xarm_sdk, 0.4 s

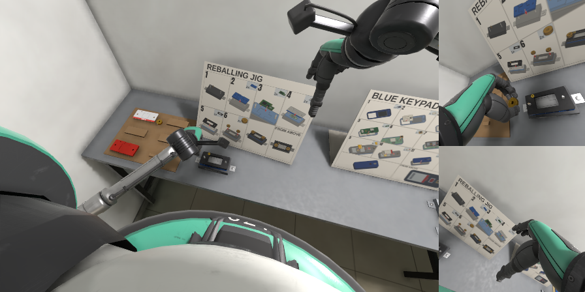R 419 -101 391, 0 0 -100, 100 0 0, 96, tips 15 -12 123, 21 106 124, 4 106 125, -13 107 122, -28 104 102. L 382 180 94, 1 0 -100, -96 -28 -1, 17, tips 15 -29 124, 24 -59 125, 6 -63 126, -10 -43 56, -22 -42 51. Base. Camera 67 17 665, 51 13 -85, 25 -97 0
right.set_servo_cartesian([418.8, -100.8, 390.9, -180.0, 0.0, 90.0])
right.set_gripper_position(850)
right.move_thumb(14.9, -12.0, 123.1)
right.move_index(21.1, 105.6, 124.2)
right.move_middle(3.9, 106.3, 125.3)
right.move_ring(-12.6, 106.7, 121.6)
right.move_little(-28.2, 104.4, 102.2)
left.set_servo_cartesian([382.3, 180.0, 93.6, -179.6, 0.0, -73.5])
left.set_gripper_position(148)
left.move_thumb(14.8, -29.3, 124.2)
left.move_index(23.7, -59.4, 124.7)
left.move_middle(5.8, -62.7, 125.5)
left.move_ring(-10.0, -43.0, 55.9)
left.move_little(-21.7, -41.9, 50.8)
base.move(0.0, 0.0, 0.0)

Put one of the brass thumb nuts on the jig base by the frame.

right.set_servo_cartesian([419.0, -100.5, 390.8, -180.0, 0.0, 90.0])
left.set_servo_cartesian([382.8, 155.2, 83.4, -179.4, 0.1, -60.8])
left.set_gripper_position(17)
left.move_thumb(14.9, -38.3, 122.2)
left.move_index(22.8, -57.5, 124.4)
left.move_middle(5.7, -55.3, 122.7)
left.move_ring(-10.1, -43.2, 55.7)
left.move_little(-21.3, -41.9, 50.7)
